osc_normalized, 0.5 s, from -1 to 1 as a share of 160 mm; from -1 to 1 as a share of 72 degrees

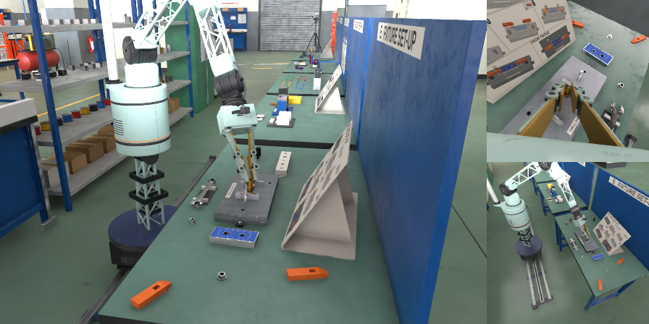R -225 -1003 96, -28 -55 -79, -89 46 0, 15. Base. Camera -1095 -1820 586, 67 65 -35, 69 -72 0

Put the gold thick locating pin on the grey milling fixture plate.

[-0.003, 0.001, -0.003, 0.000, 0.000, 0.000, 0.86, 0.000, 0.000, 0.000]
